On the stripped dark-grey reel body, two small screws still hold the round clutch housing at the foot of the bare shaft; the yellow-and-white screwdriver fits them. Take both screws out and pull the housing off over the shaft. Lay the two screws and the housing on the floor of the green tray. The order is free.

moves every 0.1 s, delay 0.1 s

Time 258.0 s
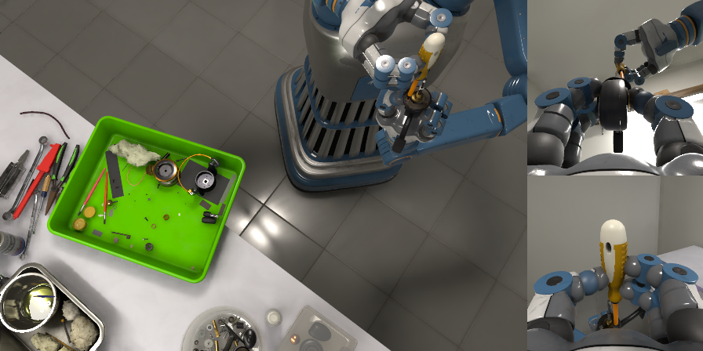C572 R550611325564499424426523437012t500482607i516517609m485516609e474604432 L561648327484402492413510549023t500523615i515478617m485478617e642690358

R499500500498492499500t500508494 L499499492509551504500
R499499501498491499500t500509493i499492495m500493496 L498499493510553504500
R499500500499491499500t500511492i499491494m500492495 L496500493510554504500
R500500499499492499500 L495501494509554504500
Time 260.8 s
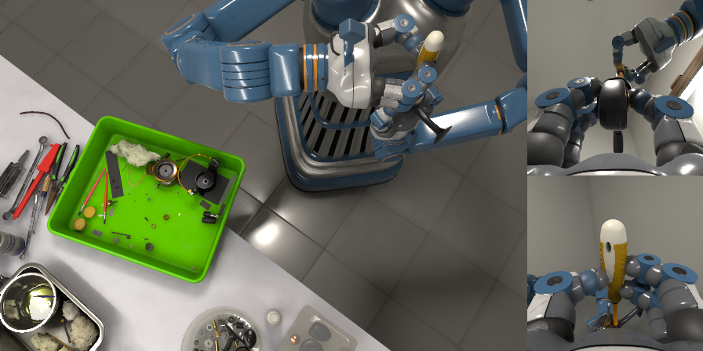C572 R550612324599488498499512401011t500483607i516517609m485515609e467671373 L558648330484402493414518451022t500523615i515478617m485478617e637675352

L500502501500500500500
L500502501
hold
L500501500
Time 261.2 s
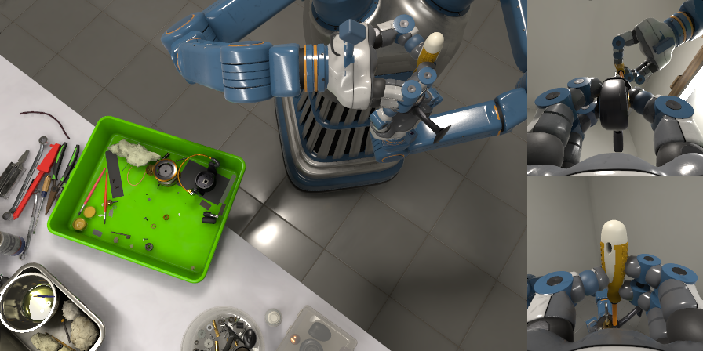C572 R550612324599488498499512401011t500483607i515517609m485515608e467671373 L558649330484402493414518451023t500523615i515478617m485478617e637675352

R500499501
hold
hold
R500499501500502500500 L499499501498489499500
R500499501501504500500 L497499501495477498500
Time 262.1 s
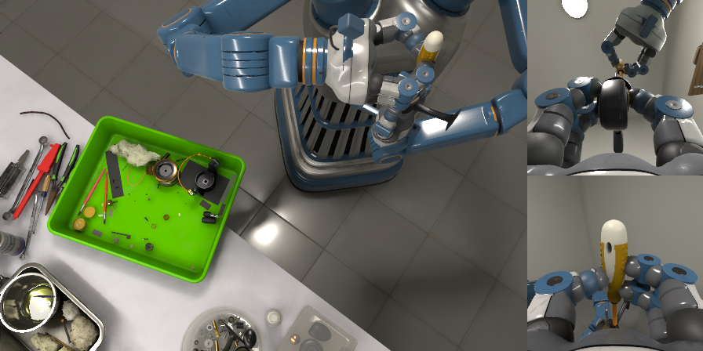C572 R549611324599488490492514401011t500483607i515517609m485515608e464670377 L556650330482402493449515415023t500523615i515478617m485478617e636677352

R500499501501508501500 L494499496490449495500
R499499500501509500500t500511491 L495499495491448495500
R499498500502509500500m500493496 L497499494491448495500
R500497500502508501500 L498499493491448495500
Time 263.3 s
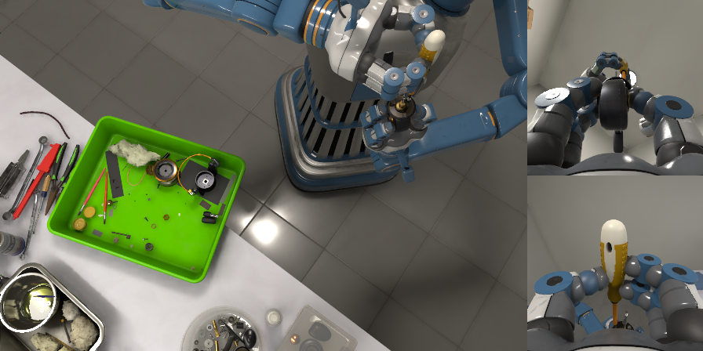C572 R549609323588493453455520413011t500483607i516517609m485515609e455651398 L554648322480403489593478528023t500523615i515478617m485478617e636685354

R499498503499509498500 L507496500491449495500
R498498504498509498500 L507495501490449496500
R497498504498509498500 L507496502490448495500
R498498504497509498500 L507496504490448495500
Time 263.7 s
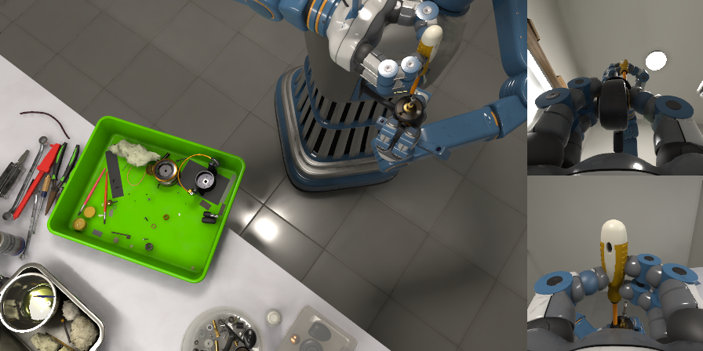C572 R548608324580490441444520420011t500483607i516517609m485515609e454641409 L557647321483402488544481588023t500523615i515478617m485478617e638688356

R499499505497509498500 L506497506490449496500
R498499505498509498500 L504497506490449496500e503497500
R498499504498509498500 L502497507490448495500e504494499
R499500503498509498500 L502497508491449495500e503502501
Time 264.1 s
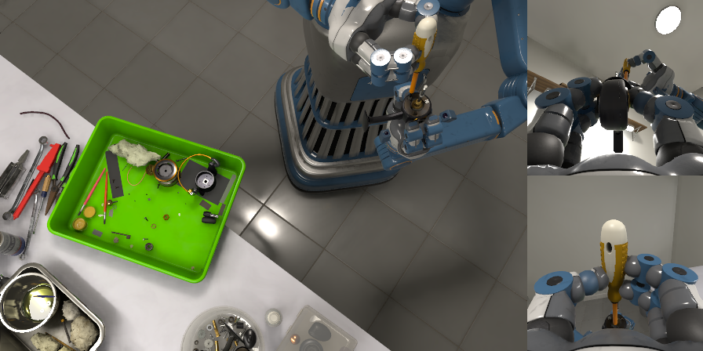C572 R547608326571485431434519428011t500483607i516517609m485515609e458627421 L560646323484402489467495594023t500523615i515478617m485478617e640690357

R500500503499508498500 L501498508491453496500e501507503
R499499502500507498500 L499498506492458496500e500497499
R499500501501506499500e519476514 L499499505493466497500e500494498
R500500500501504499500 L499499504495474498500e500499499
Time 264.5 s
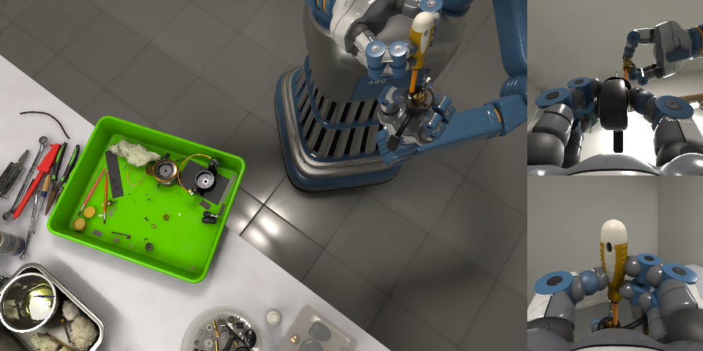C572 R547608327561482423426520436011t500483607i516517609m485515609e466613430 L560645326484402491413510548023t500523615i515478617m485478617e641690357

R501499500501503500500e512487507 L499499503497483499500
Re509489505 L499499501498490499500
hold
L500499500499499500500
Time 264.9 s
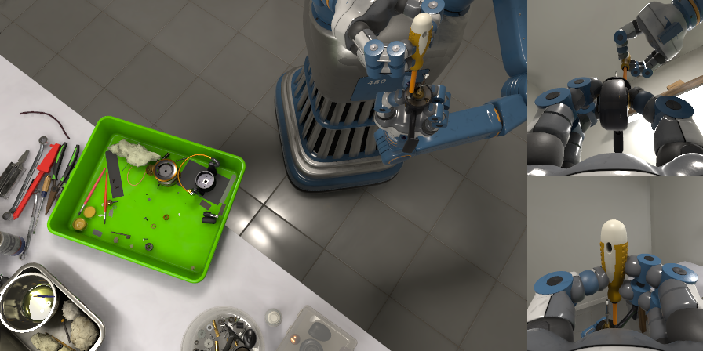C572 R547608327557483420423521440011t500483607i516517609m485515609e472607434 L560645328484402492403514521023t500523615i515478617m485478617e641690357

hold
L500499501500500500500
hold
hold
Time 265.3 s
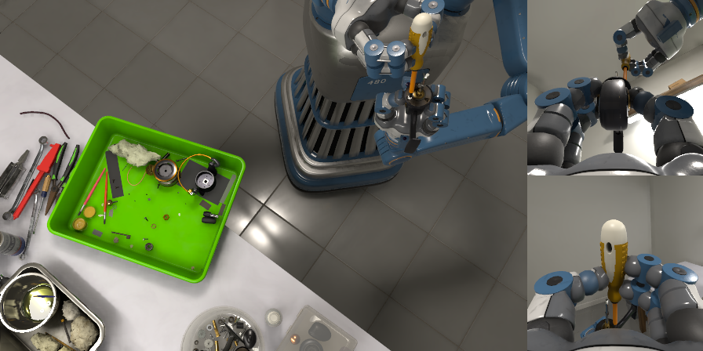C572 R547608327558483420423521440011t500483607i516517609m485515609e472607434 L560645328484402493403514520023t500523615i515478617m485478617e641690357

R500500500
R500501501e505496502
R501501501e507494503
Re505496501
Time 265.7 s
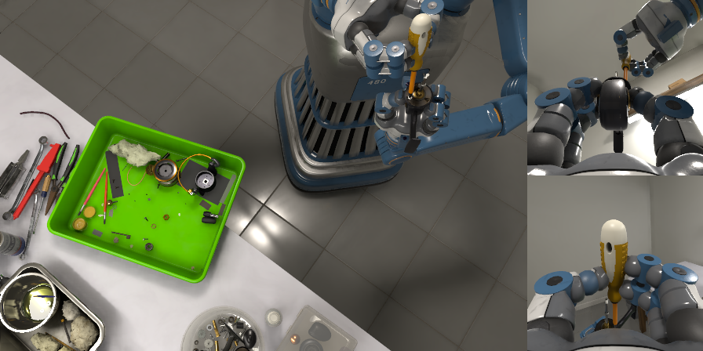C572 R547608327557483420423521440011t500483607i516517609m485515609e473606434 L560645328484402492403514520023t500523615i515478617m485478617e641690357

R500501501
hold
R500501502
R500500502
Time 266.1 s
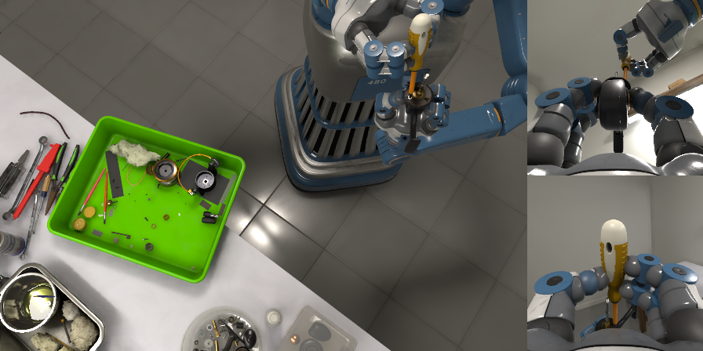C572 R547609328558483420423521440011t500483607i516517609m485515609e474605435 L560645328484402492403514520023t500523615i515478617m485478617e641690357

R500500502
R499500502
hold
R499500501
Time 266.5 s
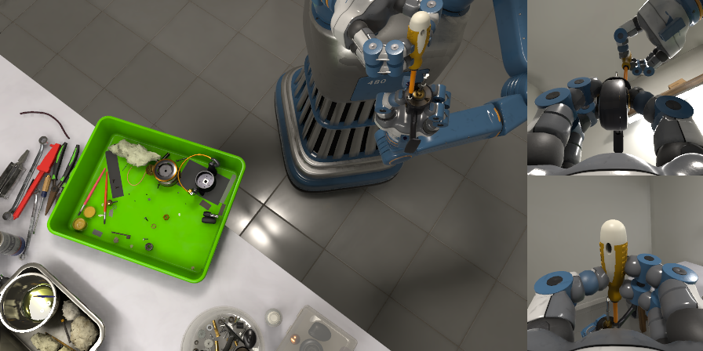C572 R547609328558483420423521440011t500483607i516517609m485516609e473606436 L560645328484402492403514520023t500523615i515478617m485478617e641690357

R499500500
R499500500
R499500500
hold
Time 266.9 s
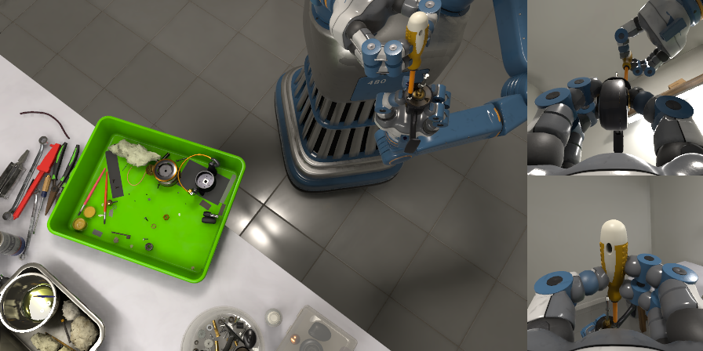C572 R546609328558483420423521440011t500483607i516517609m485516609e473606436 L560645328484402492403514520023t500523615i515478617m485478617e641690357

R499500501i500492495
Rt500509493i500491494m500494496
Rt500510492i500490493m500493495
Rt500508494i499493495m500495497
Rt500508495i499493496
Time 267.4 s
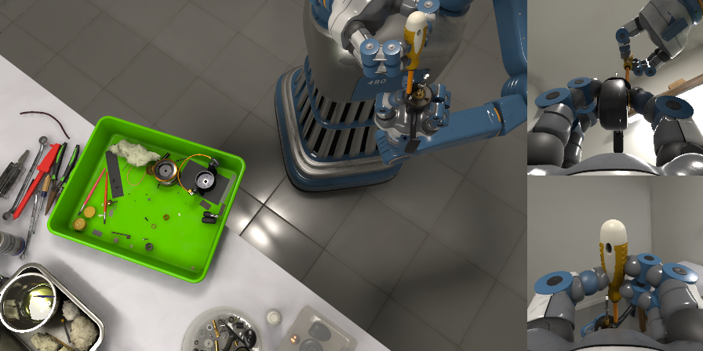C572 R546609328558483420423521440011t500483607i516517609m485516609e473606436 L560645328484402492403514520023t500523615i515478617m485478617e641690357

hold
R501499500
R502499501
hold
R501500501
R501500501
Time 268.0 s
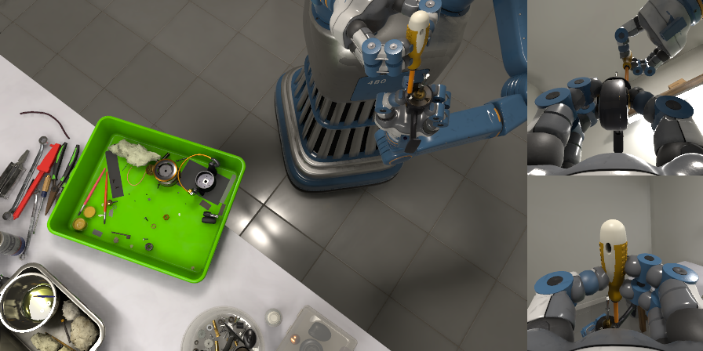C572 R546609328558483420423521440011t500483607i516517609m485516609e473606436 L560645328484402492403514520023t500523615i515478617m485478617e641690357

R502500501
R502499501
Rt500509494i499492495m499493496
R501499500t500508494m499494496
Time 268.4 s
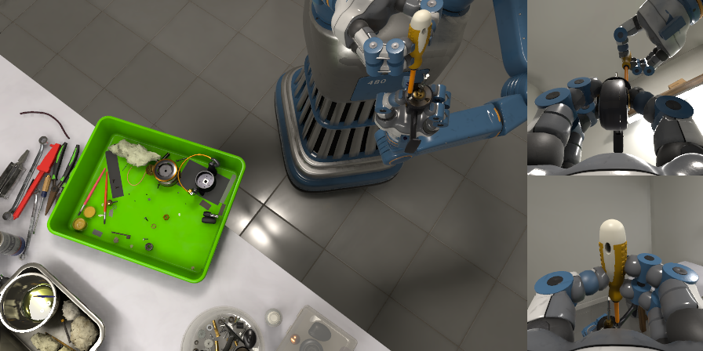C572 R547609329558483420423521440012t500483607i516517609m485516609e474605436 L560645328484402492403514520023t500523615i515478617m485478617e641690357

Ri499493496
hold
hold
R500499499502500500500
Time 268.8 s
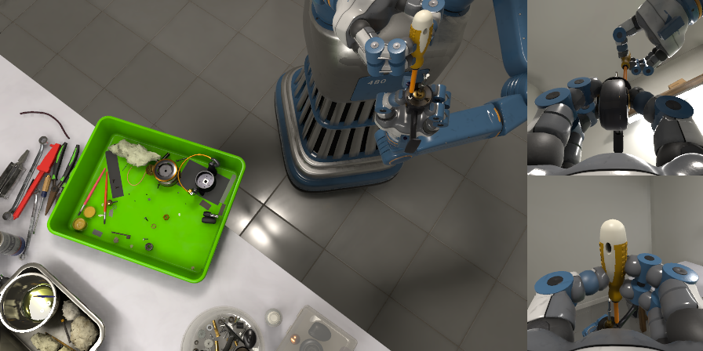C572 R547609328558483420423521440011t500483607i516517609m485516609e474605436 L560645328484402492403514520023t500523615i515478617m485478617e641690357

R501499497504499500500
R501499496504499501500
R500500497504499501500
hold
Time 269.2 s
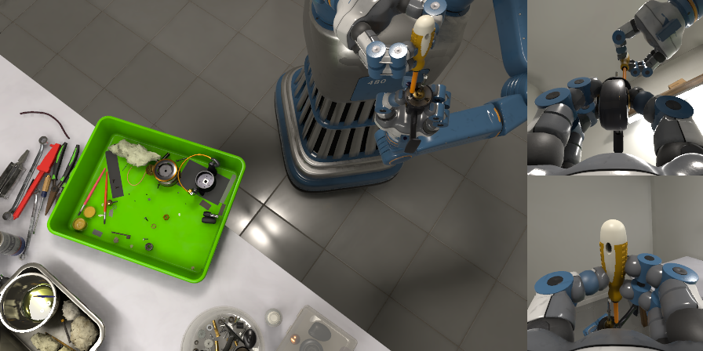C572 R547608327558488420423524440011t500483607i516517609m485516609e474605435 L560645328484402492403514520023t500523615i515478617m485478617e641690357

hold
hold
R500498500
R499497499
hold
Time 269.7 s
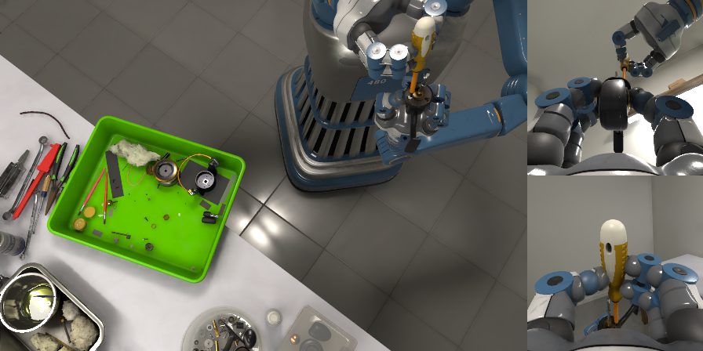C572 R547608327559489420423524440011t500483607i516518609m485516609e473605435 L560645328484402492403514520023t500523615i515478617m485478617e641690357

hold
R500499500
hold
R500500500
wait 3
R500500502
hold
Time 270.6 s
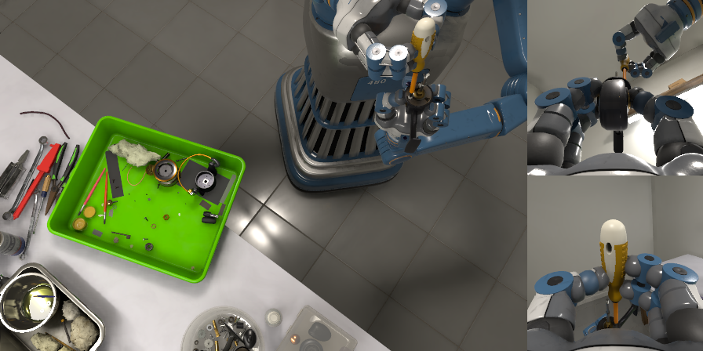C572 R547608326559489420423524440011t500483607i516518609m485516609e473605434 L560645328484402493403514520023t500523615i515478617m485478617e641690357

R500500502
hold
R500501500
R500501500
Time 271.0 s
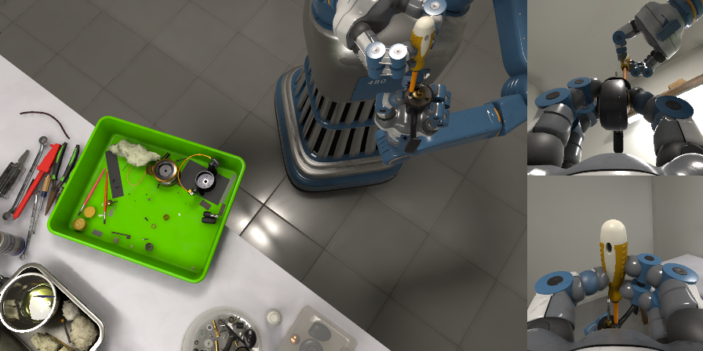C572 R547608327559489420423524440011t500483607i516518609m485516609e473605435 L560645328484402493403514520023t500523615i515478617m485478617e641690357

hold
hold
R499500500
Li490514492m509512494
R499500500
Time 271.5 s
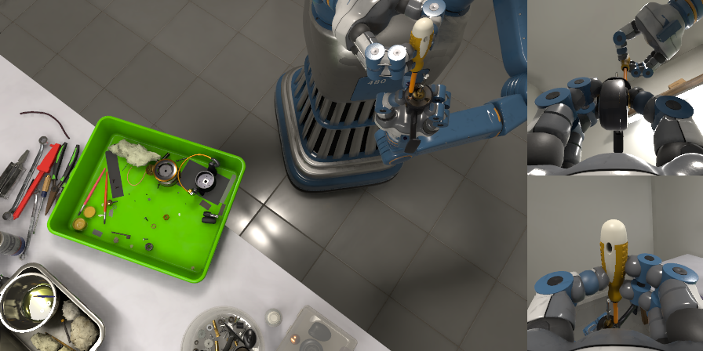C572 R547609327559489420424524440011t500483607i516518609m485516609e473606435 L560645328484402492403514520023t500523615i515478617m485478617e641690357

R499500500
hold
Ri499491495m500494496
Ri499492495
Rt500507495m500495497
Rt500509493i499491494m500493496
Rt500510492i499490493m500492495
R501500500
R501500499t500509493i499491494m500493496
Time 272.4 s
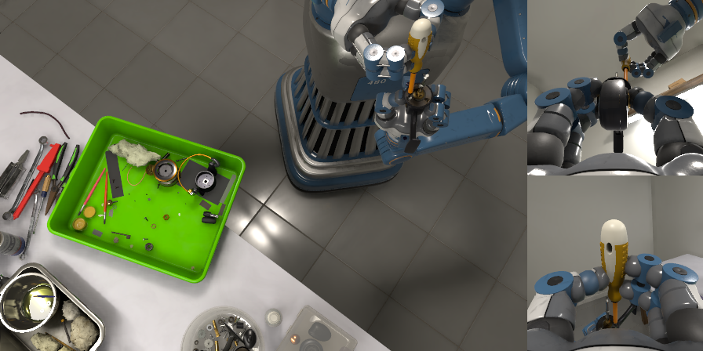C572 R547609326559489420424524440011t500483607i516517609m485516609e473606435 L560645328484402492403514520023t500523615i515478617m485478617e641690357

Rt500507495i499493496m500495497
hold
R500500500
hold
R501500499
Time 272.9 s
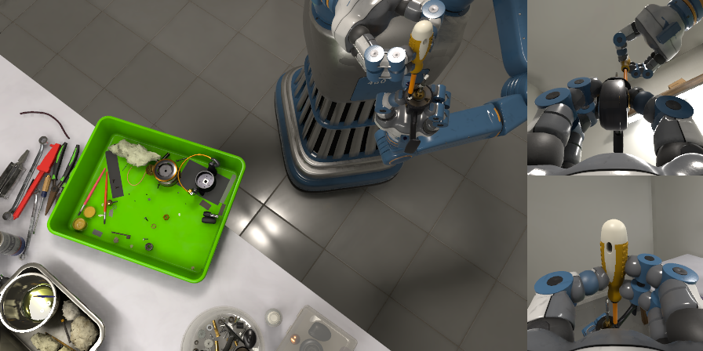C572 R547609326559489420423524440011t500483607i516518609m485516609e473605434 L560645328484402492403514520023t500523615i515478617m485478617e641690357

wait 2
Rt500508494i499491495m500494497
Rt500507495i499492495m500495497
Rt500508495
Rt500509493i499491494m500493496
Rt500511492i499490493m500492495
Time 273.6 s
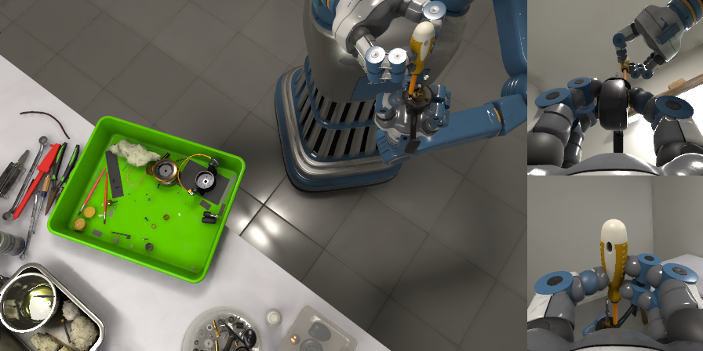C572 R547609326559489420423524440011t500483607i516518610m485516609e473605434 L560645328484402492403514520023t500523615i515478617m485478617e641690357

R500500500
Ri499489493
Rt500508494i499492495m500494497
R501500500i499491495
Rt500507495i499492495m500495497
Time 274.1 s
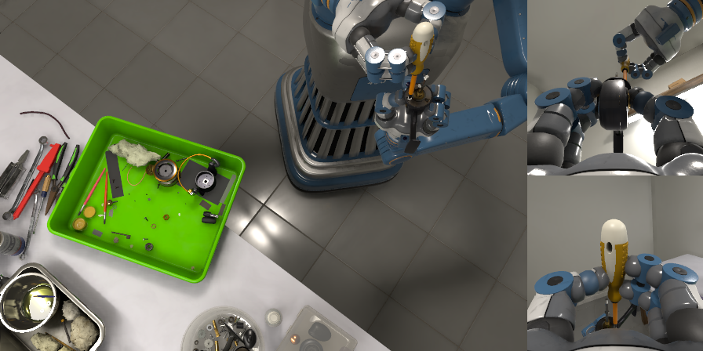C572 R547609326559489420423524440011t500483607i516518609m485515609e473605434 L560645328484402492403514520023t500523615i515478617m485478617e641690357

Rt500509494i499491494m500494496
R500500500t500510493i499490494m500493496
Rt500511492i499489493m500492495
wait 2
R500500501
R500500502
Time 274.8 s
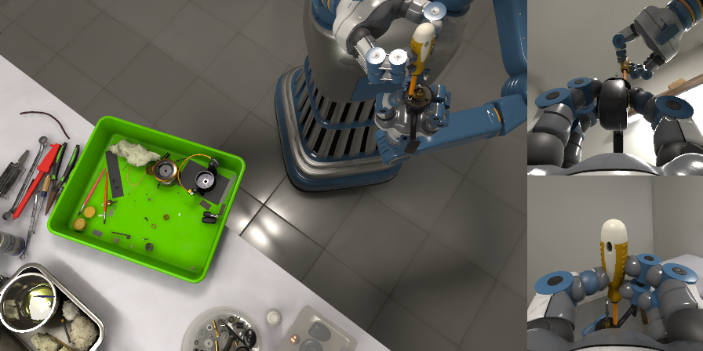C572 R547609325559489420423524440011t500483607i516517609m485515609e474605434 L560645328484402492403514520023t500523615i515478617m485478617e641690357

hold
R500500502
R500500502
R500499502
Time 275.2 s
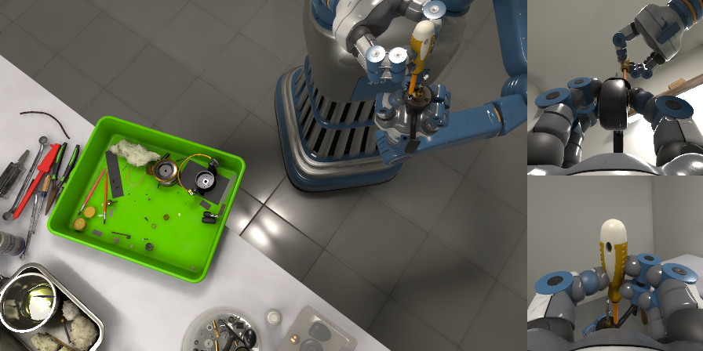C572 R547609326559489420423524440011t500483607i516517609m485515609e473605434 L560645328484402492403514520023t500523615i515478617m485478617e641690357

hold
R500500502t500510493i499491494m499493495
Rt500507495i499492495m499495497
hold
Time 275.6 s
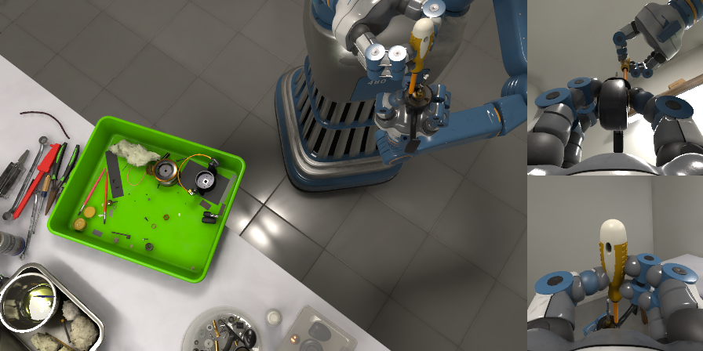C572 R547609327559489420423524440011t500483607i516517609m485516609e473605435 L560645328484402492403514520023t500523615i515478617m485478617e641690357

hold
hold
R500499501
hold
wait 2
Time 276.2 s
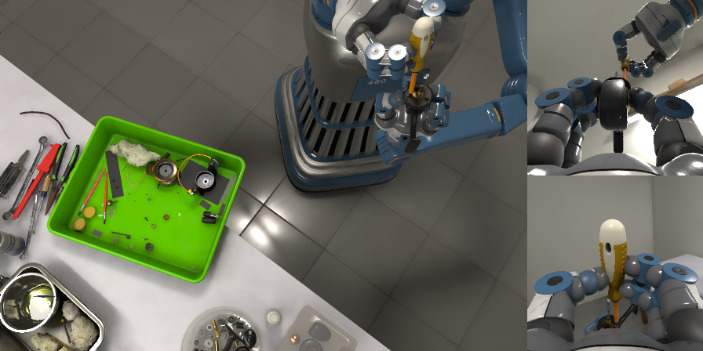C572 R547609327559489420423524440011t500483607i516517609m485516609e473605435 L560645328484402492403514520023t500523615i515478617m485478617e641690357

R500500500
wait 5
R500499501
hold
hold
R500499500
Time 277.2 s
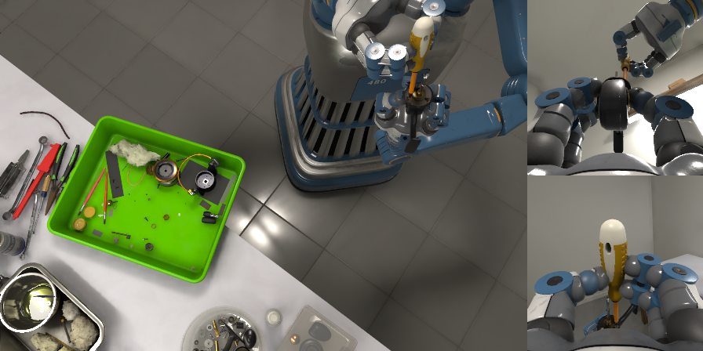C572 R547608327559489420423524440011t500483607i516517609m485516609e473605435 L560645328484402492403514520023t500523615i515478617m485478617e641690357

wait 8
R499500500
hold
hold
R500500501
hold
hold
hold
R500498500
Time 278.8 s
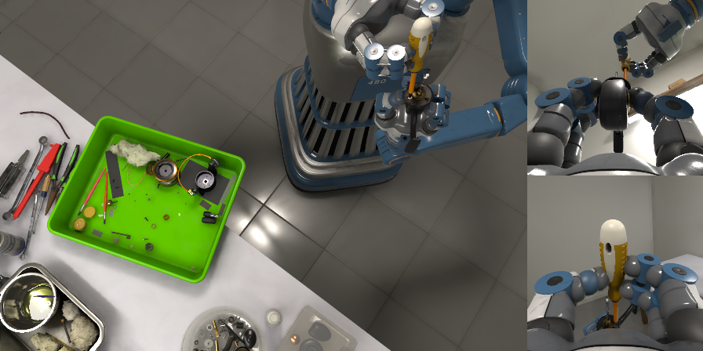C572 R547609327559489420423524440011t500483607i516517609m485516609e473606435 L560645328484402492403514520023t500523615i515478617m485478617e641690357

R498496500
R492492501
R485489502
R473490505501501500500
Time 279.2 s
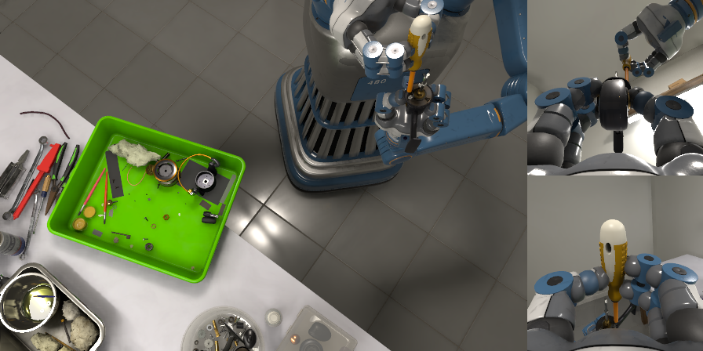C572 R545607327559489420423524440011t500483607i516517609m485516609e472607436 L560645328484402492403514520023t500523615i515478617m485478617e641690357

R463495506502502500500
R458506503507505498500
R458518499513508497500t500508494m500493495
R462525496517510497500
